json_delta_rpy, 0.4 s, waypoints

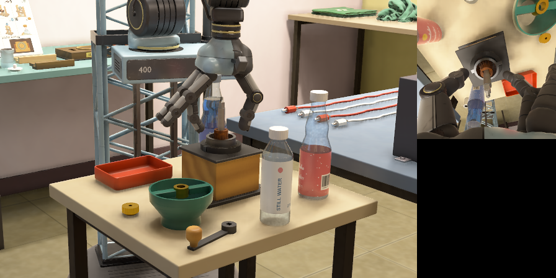R 700 1 967, 0 -3 -100, 0 -100 3, 75, tips 0 -51 176, 30 125 157, 0 47 178, -30 122 160. Camera 2004 -420 1318, -92 28 -27, 28 96 1

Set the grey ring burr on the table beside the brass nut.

{"arm": {"position": {"x": -0.2, "y": -0.4, "z": -25.2}, "thumb": {"thumb_x": 0.0, "thumb_y": 0.1, "thumb_z": -0.2}, "index": {"index_x": 0.0, "index_y": -0.3, "index_z": -0.2}, "middle": {"middle_x": 0.0, "middle_y": 1.0, "middle_z": 0.1}, "ring": {"ring_x": 0.0, "ring_y": 3.9, "ring_z": -3.8}}}
